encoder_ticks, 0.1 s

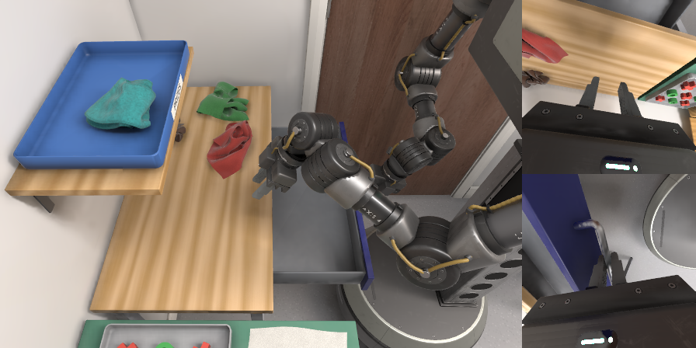R joints 11 16 -95 99 67 -75 -61, 283 -79 682, 40 -1 -92, -92 -1 -40, 10. L joints 30 0 -33 95 -31 -93 64, 594 50 909, 53 1 -85, -1 100 1, 35. Torso joints 811. Base. Camera 562 517 1557, 3 -61 -79, -100 -2 -2
2175,2236,966,3169,2805,1198,1351,10,2384,2050,1672,3124,1701,986,2775,35,811,0,0,2048

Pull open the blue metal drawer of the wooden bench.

2166,2235,976,3174,2794,1194,1359,25,2384,2050,1672,3124,1701,986,2774,35,811,0,0,2048
